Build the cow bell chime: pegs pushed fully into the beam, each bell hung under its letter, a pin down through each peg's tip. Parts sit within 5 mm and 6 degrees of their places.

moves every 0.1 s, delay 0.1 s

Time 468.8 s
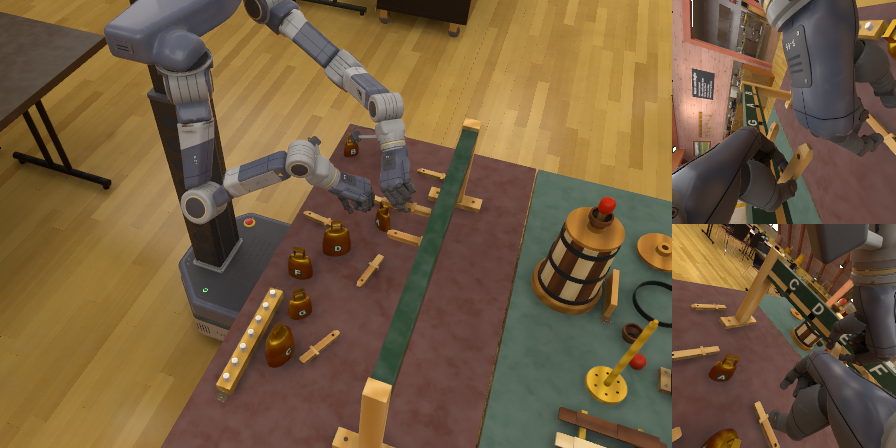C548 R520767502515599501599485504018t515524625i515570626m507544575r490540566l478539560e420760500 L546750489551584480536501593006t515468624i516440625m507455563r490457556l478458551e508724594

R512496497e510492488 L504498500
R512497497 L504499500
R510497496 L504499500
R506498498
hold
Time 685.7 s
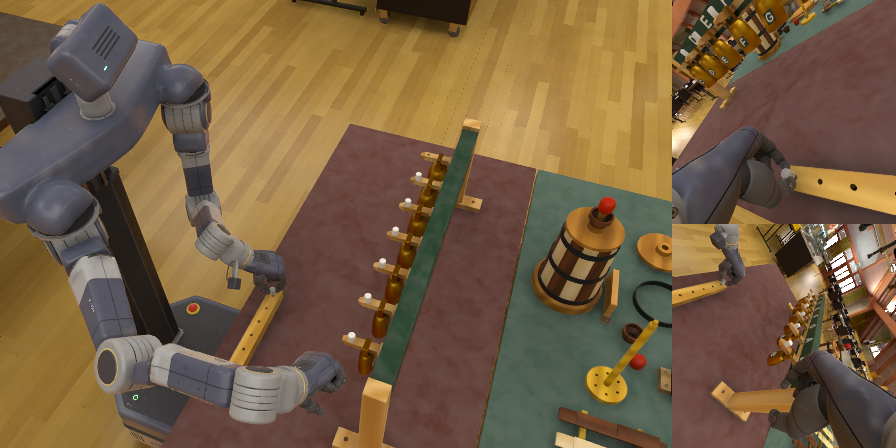C548 R497738360532594489532500595018t515524625i515570625m506543574r490540566l478539560e414722368 L462798461500600500403500476002t515465624i516440625m507456566r490460558l479460553e411786518

L509480508m500499498
L518480514t501494498r499499499l500499499e500498490
L528477521i501506498r499498499e502497488
L535475525e506497485
L538473528
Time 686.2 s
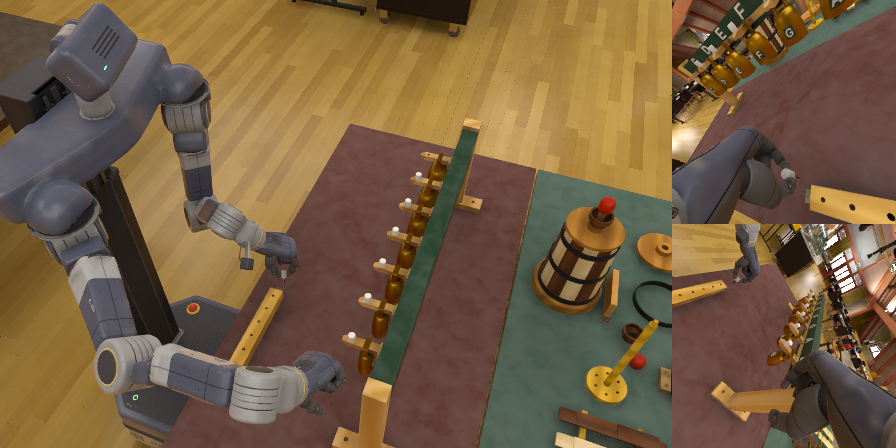C548 R497738360532594489532500595018t515524625i515570625m506543574r490540566l478539560e414722368 L474786469499600500403499476003t515465624i516440625m507455564r490457556l478459552e413784512

L538473528
L538473528
L538473529
L538473529
L538474529
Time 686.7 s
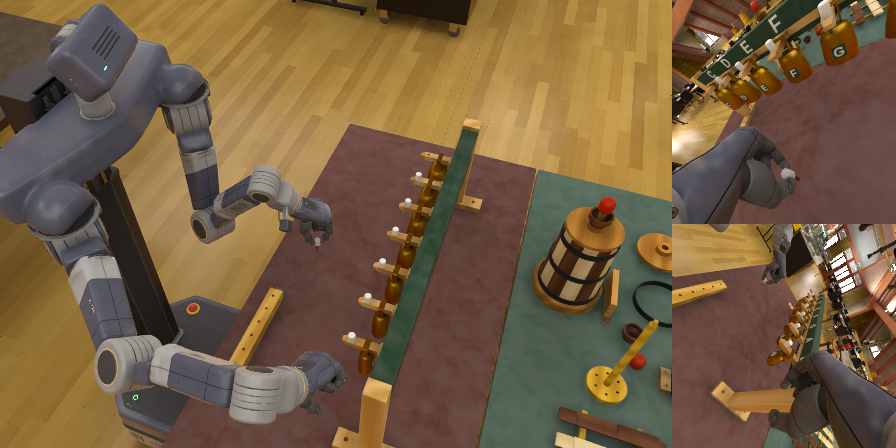C548 R497738360532594489532500595018t515524625i515570625m506543574r490540566l478539560e414722368 L495771484499600500403499476003t515465624i516440625m507455564r490457556l478459552e424779499

L538474528
L538474529
L538474529
L538474530
L538475530
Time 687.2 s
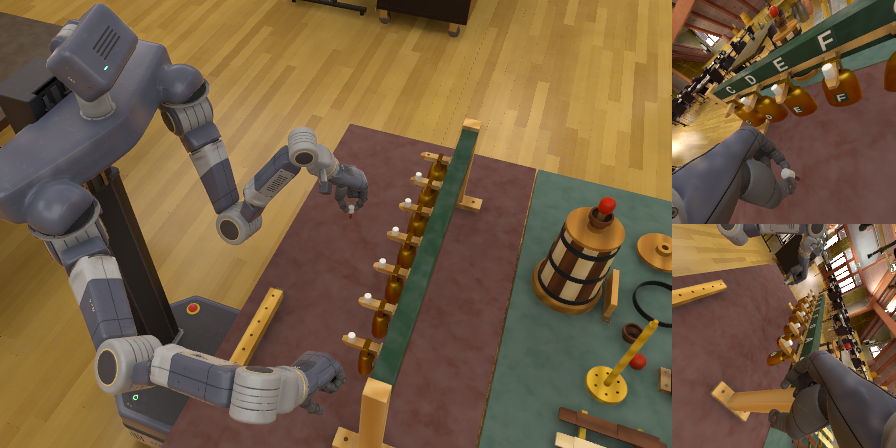C548 R497738360532594489532500595018t515524625i515570625m506543574r490540566l478539560e414722368 L517757499499600500403499476003t515465624i516440625m507455564r490457556l478459552e445767491

L538475530
L537475530
L537475531
L537476532e533469509
L537477532
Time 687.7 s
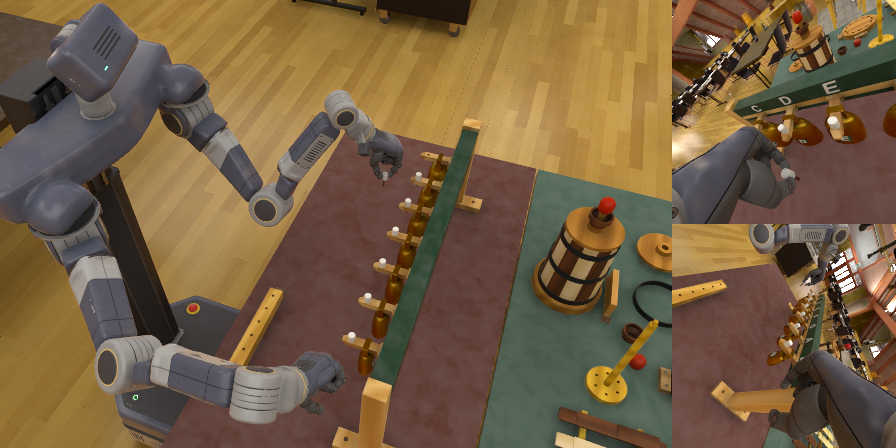C548 R497738360532594489532500595018t515524625i515570625m506543574r490540566l478539560e414722368 L538744516499600500403499477003t515465624i516440625m507455564r490457556l478459552e466751494

L536477533
L536479534500499499500
L536483534
L534487531
L526495521
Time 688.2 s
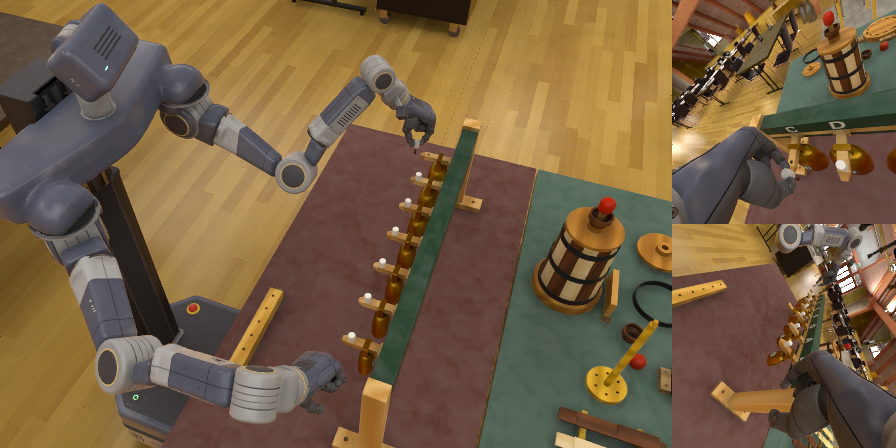C548 R497738361532594489532500595018t515524625i515570625m506543574r490540566l478539560e414722368 L558734533499600500403499476003t516465624i516440625m507455564r490457556l478459552e480734507

L518501511
L509502503
L502501500
L499500500500500499500
hold
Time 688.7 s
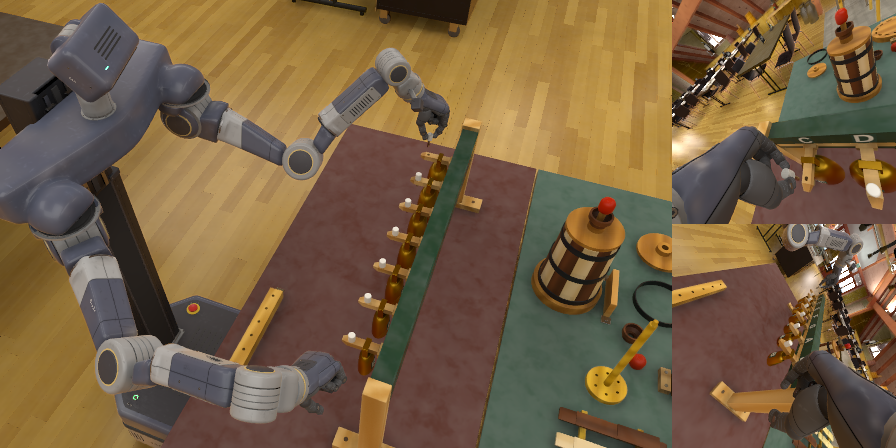C548 R497738361532594489532500595018t515524625i515570625m506543574r490540566l478539560e414722368 L563734536499600500403499476003t516465624i516440625m507455564r490457556l478459552e482731510

L499500500
L500504499500500499500
L500508498501500498500
L500510498501500498500
L500510498501500498500
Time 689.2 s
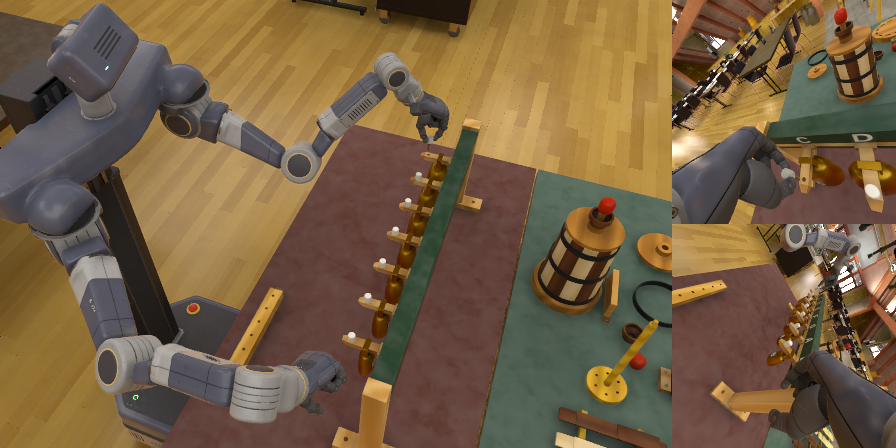C548 R497738361532594489532500595018t515524625i515570625m506543574r490540566l478539560e414722368 L564737535502600501403502476003t516465624i516440625m507455564r490457556l478459552e481734509

L499511499
L499511500
L499512501
L499511501
L499510501
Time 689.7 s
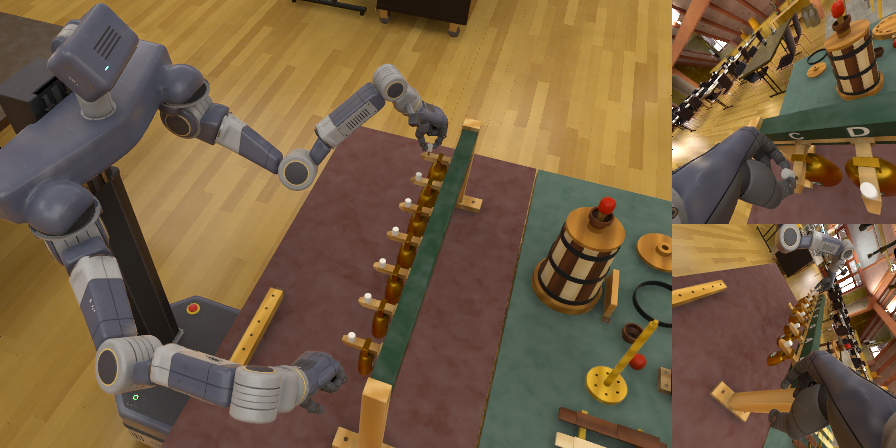C548 R497738361532594489532500595018t515524625i515570625m506543574r490540566l478539560e414722368 L564743535503600501403503476003t516465624i516440625m507455564r490457556l478459552e479738508

L500509501
L499505501
hold
L499500500
hold
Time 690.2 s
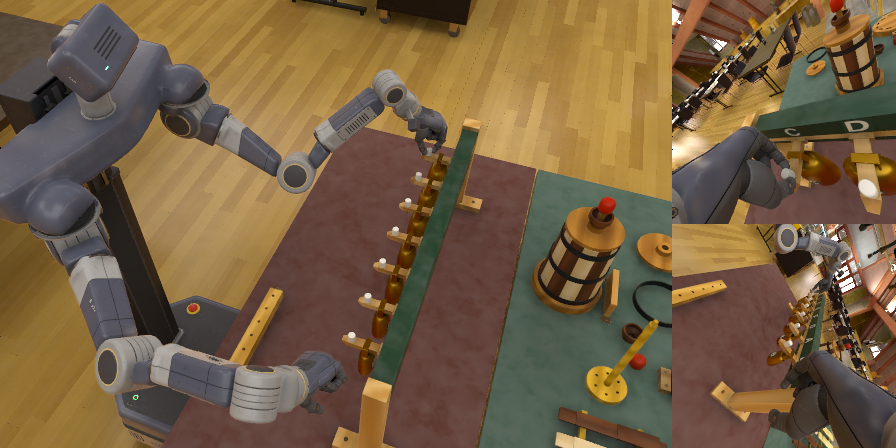C548 R497738361532594489532500595018t515524625i515570625m506543574r490540566l478539560e414722368 L564747535503600501403503476003t516465624i516440625m507455564r490457556l478459552e478741508

Lt501496499i501505499r500500501
Lt500498500i500501500r500500501
L498500501t500501500i500499500r500500499
Lt500502500i500498500r500500499
Lt500503500i500497500
hold
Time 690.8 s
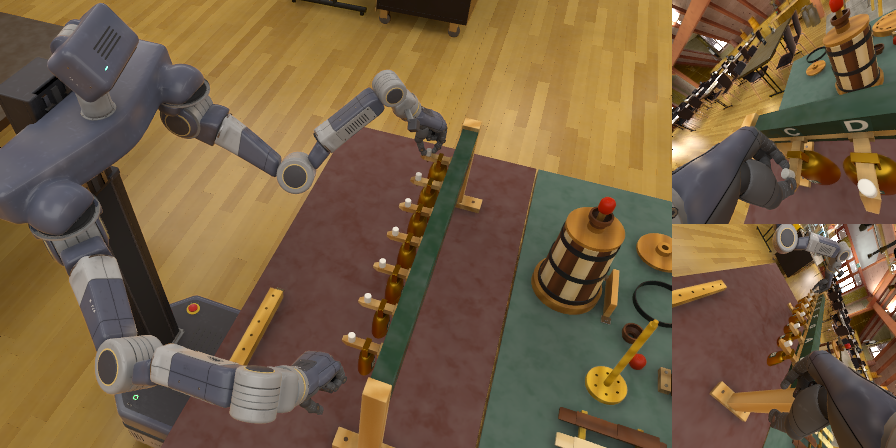C548 R497738361532594489532500595018t515524625i515570625m506543574r490540566l478539560e414722368 L564747535503600501403503476005t515466624i516438625m507455564r490457556l478459551e478741508

Lt500503500m500500502r500501502l500501502
L499498501t500503500m500502504r500501504l501502503
L499492501t500503500m500501507l500501505
L498486501i500499500r500503504
L494483503m499500504r500502504l500500502
L487482505t500504500i499496500l501500502
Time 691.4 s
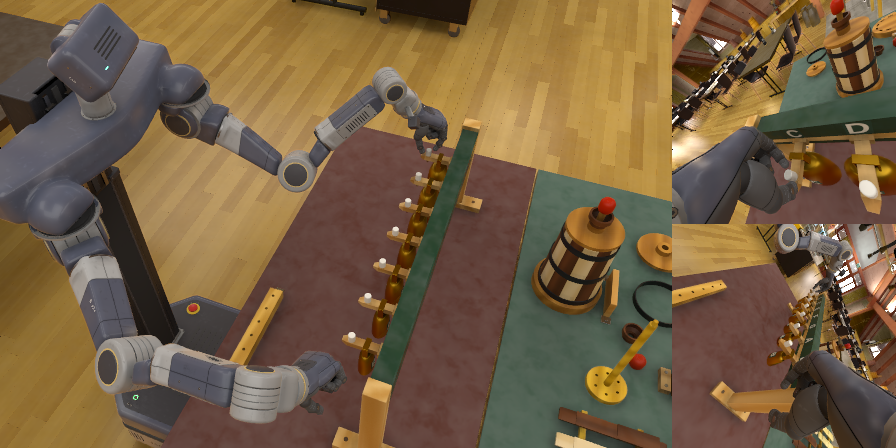C548 R497738361532594489532500595018t515524625i515570625m506543574r490540566l478539560e414722368 L563743535503600501403503476011t515471624i516435625m507457571r490460562l478460556e479739508

L475481510t500513500i499488500m500500502r500500502e500497496
L465480513m500500502r500500502l500500502
L460483515i500492500l500500502
L460489515m500499501r500499501
L469492512r500499501
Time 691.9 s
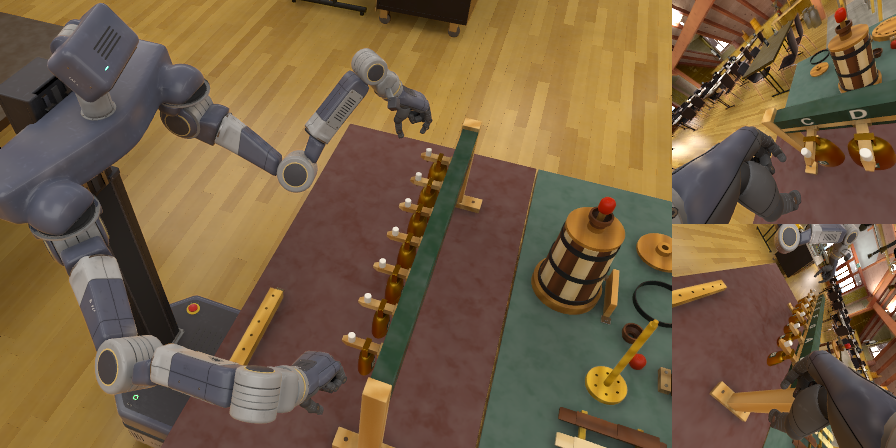C548 R497738361532594489532500595018t515524625i515570625m506543574r490540566l478539560e414722368 L550734540503600501403504476028t515483624i515423625m506457573r490461565l478461559e478739507

L480494508
L490497504
hold
hold
hold
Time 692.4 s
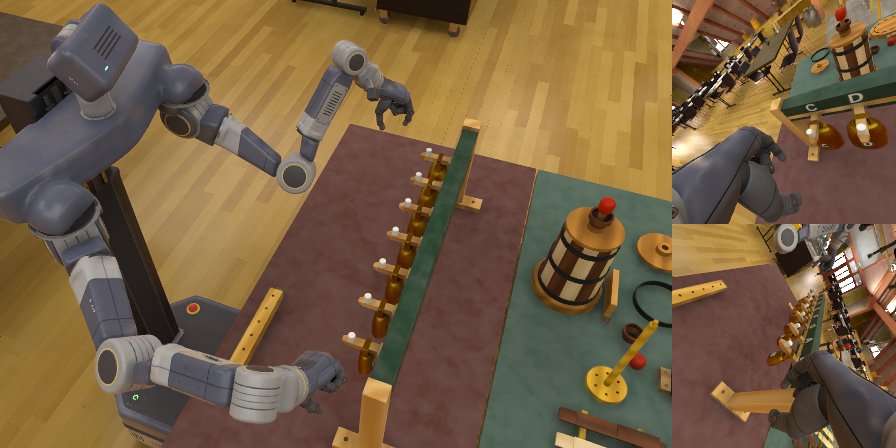C548 R497738361532594489532500595018t515524625i515570625m506543574r490540566l478539560e414722368 L541732544503600501403503476030t515484624i515423625m506456574r490460566l478461560e478741508

hold
hold
hold
hold
hold
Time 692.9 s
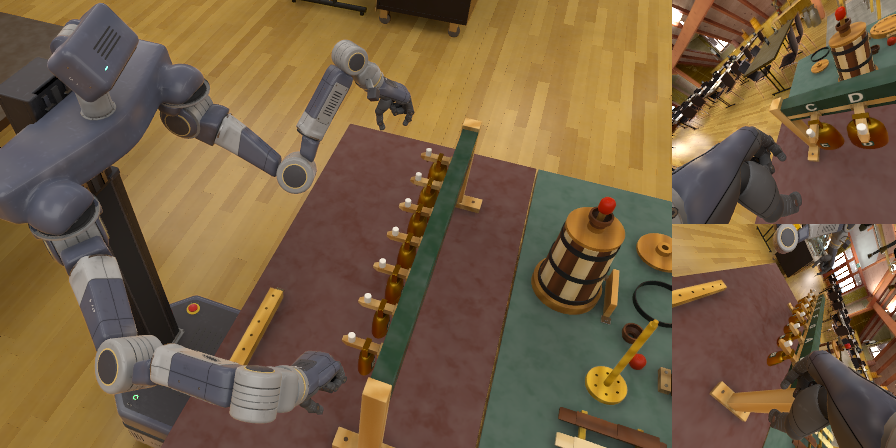C548 R497738361532594489532500595018t515524625i515570625m506543574r490540566l478539560e414722368 L541732544503600501403503476030t515484624i515423625m506456574r490460566l478461560e478740508

hold
hold
hold
hold
hold
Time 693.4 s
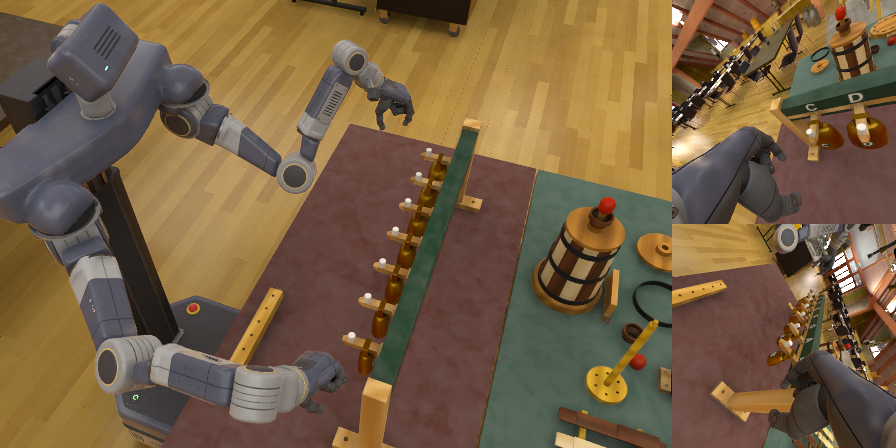C548 R497738361532594489532500595018t515524625i515570625m506543574r490540566l478539560e414722368 L541732544503600501403503476030t515484624i515423625m506456574r490460566l478461560e478740508

done
